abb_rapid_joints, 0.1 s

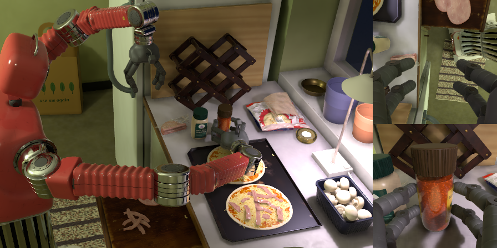R joints 113 48 -121 65 19 57 165, 721 -231 953, 34 93 -13, 94 -35 0, 46, tips 18 -30 146, 18 32 146, -18 30 146, -18 -29 147. L joints 135 -3 -80 61 -59 107 -121, 467 -107 1134, -2 -10 -99, -97 25 0, 57, tips 18 37 146, 18 -36 147, -18 -36 147, -18 36 146. Torso joints 269. Camera -216 -1250 1966, 48 64 -59, 82 -57 5
T_ROB_R: MoveAbsJ [112.7,47.8,-121.5,64.5,19.1,56.9,164.9], vmax, fine, tool0;
T_ROB_R: g_MoveTo 46.1;
T_ROB_R: Set_thumb [18.4,-30.3,146.3];
T_ROB_R: Set_index [18.4,31.9,146.2];
T_ROB_R: Set_middle [-18.4,30.0,145.8];
T_ROB_R: Set_ring [-18.4,-29.2,147.0];
T_ROB_L: MoveAbsJ [135.2,-3.2,-80.2,60.9,-58.8,106.7,-121.1], vmax, fine, tool0;
T_ROB_L: g_MoveTo 56.7;
T_ROB_L: Set_thumb [18.3,36.7,146.3];
T_ROB_L: Set_index [18.4,-36.0,146.7];
T_ROB_L: Set_middle [-18.4,-36.2,146.7];
T_ROB_L: Set_ring [-18.4,36.0,146.5];
Set_torso [269.1];

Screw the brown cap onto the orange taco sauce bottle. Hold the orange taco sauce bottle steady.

T_ROB_R: MoveAbsJ [112.9,47.8,-121.6,64.5,18.9,57.0,165.1], vmax, fine, tool0;
T_ROB_R: g_MoveTo 46.8;
T_ROB_R: Set_thumb [18.3,-32.2,145.7];
T_ROB_R: Set_index [18.4,33.6,146.0];
T_ROB_R: Set_middle [-18.4,31.8,145.3];
T_ROB_R: Set_ring [-18.4,-31.2,146.5];
T_ROB_L: g_MoveTo 56.5;
T_ROB_L: Set_thumb [18.3,36.5,146.3];
T_ROB_L: Set_index [18.4,-36.2,146.7];
T_ROB_L: Set_middle [-18.4,-36.1,146.7];
T_ROB_L: Set_ring [-18.4,36.5,146.8];
